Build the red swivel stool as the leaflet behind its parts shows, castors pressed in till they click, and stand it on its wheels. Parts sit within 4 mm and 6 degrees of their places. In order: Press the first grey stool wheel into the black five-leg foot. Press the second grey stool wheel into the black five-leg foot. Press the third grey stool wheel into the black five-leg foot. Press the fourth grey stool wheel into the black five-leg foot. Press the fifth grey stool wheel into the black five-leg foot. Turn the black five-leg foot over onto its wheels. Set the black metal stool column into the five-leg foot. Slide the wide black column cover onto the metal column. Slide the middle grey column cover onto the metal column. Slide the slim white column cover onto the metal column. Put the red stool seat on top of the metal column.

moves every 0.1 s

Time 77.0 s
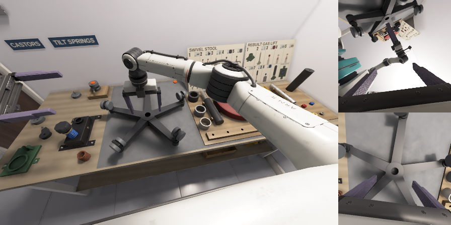C548 R470608345501600499599499515128e537538313 L411551318597500523478469593128e380563237 E488550

R497524503
hold
hold
hold
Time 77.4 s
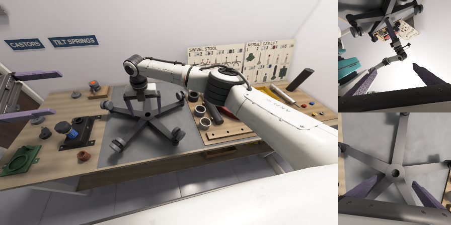C548 R469612346500600500599500515128e536541312 L411551318597500523478469593128e380564237 E488550

R500515501
R500529501
R500534500
R500532500501500501500
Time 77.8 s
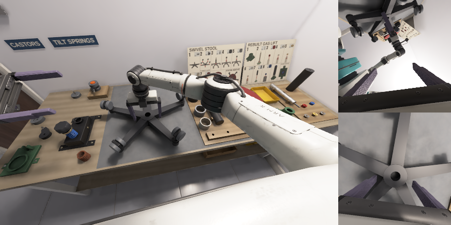C548 R469623346500600500599500515128e535546310 L411551318597500523478469593128e380564237 E488550

R500529500
R501525501500500500460
R500515501500500500460
R500506500500500500460
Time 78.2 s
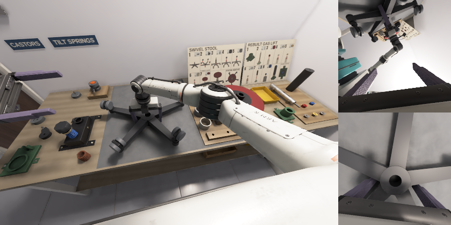C548 R470632346500600500599500515128e533551308 L411551318597500523478469593128e380564237 E488550

hold
hold
R499499500500500500460
R500499500500500500490
R500499500500500500490
R500499500500500500490
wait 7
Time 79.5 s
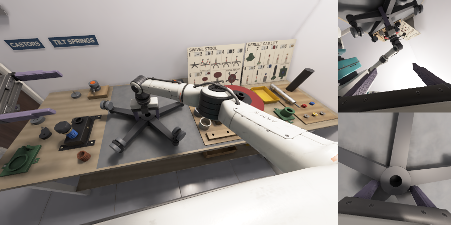C548 R469632346500600500599500515097e533551308 L411551318597500523478469593128e380564237 E488550

R500482499
R500464498
R498445499501500503500e517473513
R500432496500499506500
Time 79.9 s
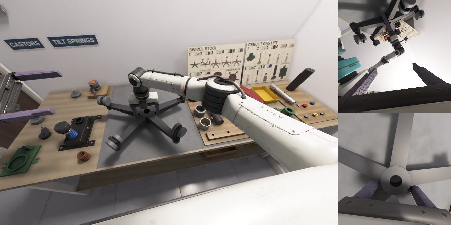C548 R470621345499600499599501515097e537545311 L411551318597500523478469593128e380563236 E488550

R502430493499499511500
R502432491498499516500
R504437489496498520500e547489508
R504439487496498522500e550495503
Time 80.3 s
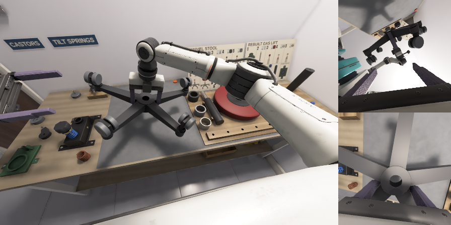C548 R471597342481598496597520516097e555538316 L411551318597500523478469593128e380563236 E488550

R503445487496498523500e547501499
R502451487496498524500e542506496
R502458489496499524500e540514492
R503462490497500524500e537516490
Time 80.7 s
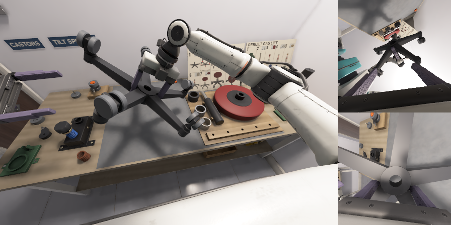C548 R472575336444582486580557515097e575543315 L411551318597500523478469593128e380563236 E488550

R503467490497499523500e534519487
R503470491496499523500e528521486 L503499500
R502475492496499523500e524523484 L516501503
R502477493497500523500 L532503506500499500500
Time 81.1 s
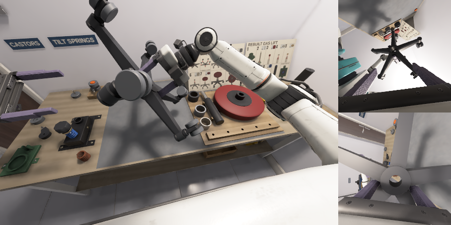C548 R473564332419555480554584511097e588553308 L414551319597500523478469593128e381564236 E488550

R502480493497500522500 L546502508
R502483495496500521500 L553500510
R501486497496500521500 L556500512
R500488498496500521500 L557500512
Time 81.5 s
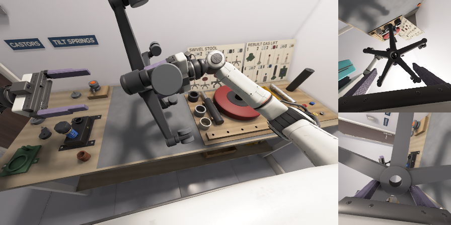C548 R474558330406526478526597505097e593567299 L433552323597500524478469592128e385571236 E488550

R500491498497500518500 L557499511500500500500
R500494498498501513500 L554499510
R500495499499501506500 L545499509
L534499506
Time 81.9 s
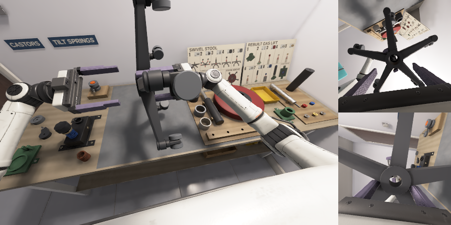C548 R474556329402500478500600499097e591577293 L459552329597500523478469593128e391576242 E488550

L518500503
hold
hold
hold
L500499499
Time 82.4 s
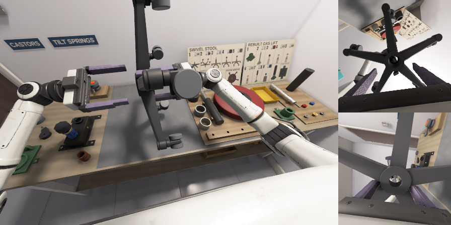C548 R474556329403500478501600499097e591577293 L464552330597500524478469592128e392576243 E488550

L502499500
L514499503
L527499506e508501511
L534498506500501500500e510501513
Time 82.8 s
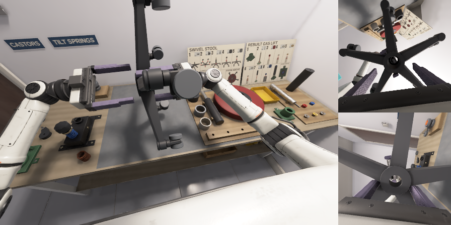C548 R474556329403500478501600499097e591577293 L468552331597500524478469593128e394577246 E488550

L534498506500501499500
L530498506
L524499505500500500460
L514499502500500500460
